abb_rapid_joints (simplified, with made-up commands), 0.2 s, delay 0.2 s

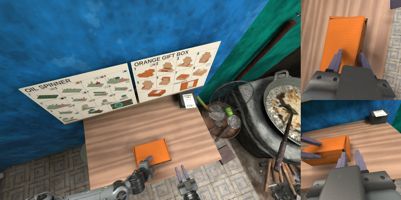R joints -23 29 -83 80 80 5 37, 135 -167 976, 92 9 -38, 9 -100 -1, 27. L joints 19 31 -102 102 16 -45 -1, 201 -15 950, 32 -42 -85, -94 -7 -32, 49. Torso joints 732. Base. Head -12 66. Camera 218 -13 1842, 40 -9 -91, -21 -98 0
T_ROB_R: MoveAbsJ [-23.1,29.4,-82.8,80.3,79.6,5.2,37.1], v10, fine, tool0;
T_ROB_R: g_MoveTo 26.5;
T_ROB_L: MoveAbsJ [19.3,31.2,-101.8,101.7,15.8,-45.5,-0.8], v10, fine, tool0;
T_ROB_L: g_MoveTo 49.5;
Set_torso [732.5];
Set_base [0.0,0.0,0.0];
Set_head [-12.0,65.9];

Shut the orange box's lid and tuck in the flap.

T_ROB_R: MoveAbsJ [-23.2,29.4,-82.8,80.2,79.7,5.2,37.1], v10, fine, tool0;
T_ROB_L: MoveAbsJ [20.4,29.9,-84.9,96.6,-27.6,-36.7,25.6], v400, fine, tool0;
T_ROB_L: g_MoveTo 32.3;
